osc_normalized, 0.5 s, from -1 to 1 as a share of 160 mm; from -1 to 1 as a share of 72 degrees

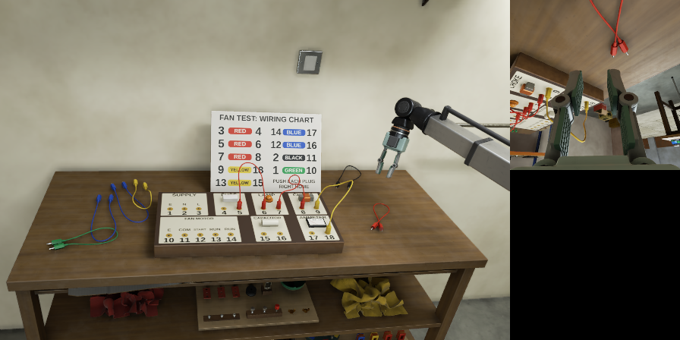R 681 367 166, -27 27 -93, -71 -70 0, 27. Base. Camera -573 1084 884, 86 -18 -49, -15 -98 9

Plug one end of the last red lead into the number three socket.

[-0.197, -0.096, -0.446, 0.248, 0.222, -0.042, 0.43, 0.000, 0.000, 0.000]
